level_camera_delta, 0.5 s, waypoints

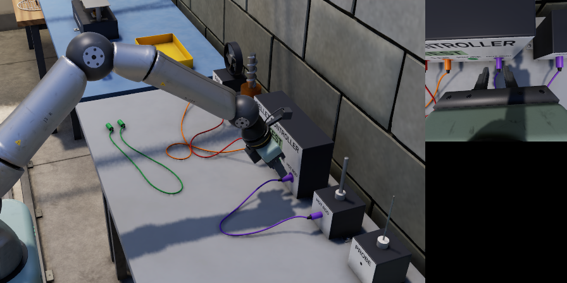R 173 845 1141, 45 87 20, 41 0 -91, 32. Base. Camera 925, 0 56 83, 100 -1 0

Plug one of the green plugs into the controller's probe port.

R392468564500453500500
